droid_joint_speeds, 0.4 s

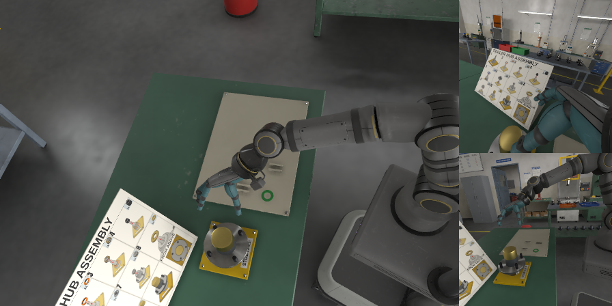R joints -6 11 20 98 39 33 -9, 477 308 233, -18 55 -81, 95 32 2, 80, tips 13 -7 104, 20 86 105, 5 86 105. Torso joints 528. Base. Camera 201 484 1059, 35 -33 -88, -84 -52 -14

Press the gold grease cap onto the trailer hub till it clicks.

[0.00, 0.00, 0.00, 0.00, 0.00, 0.00, 0.00, 0.01, 0.000, 0.000, 0.000, 0.000, 0.000, 0.000, 0.000, 0.000, 0.000, 0.000, 0.000, 0.000, 0.000]
